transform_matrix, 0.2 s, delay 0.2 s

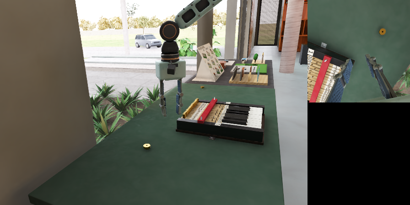R 619 -14 102, 0 0 -100, 77 64 0, 44. Base. Camera 319 727 405, 42 -85 -32, -90 -43 -5
matrix: -0.636 0.771 0.005 0.619 0.771 0.636 0.000 -0.014 -0.003 0.003 -1.000 0.102; gripper: 0.044
base: 0.000 0.000 0.000

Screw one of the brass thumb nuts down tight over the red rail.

matrix: -0.818 0.575 0.010 0.657 0.575 0.818 0.000 0.076 -0.008 0.006 -1.000 0.071
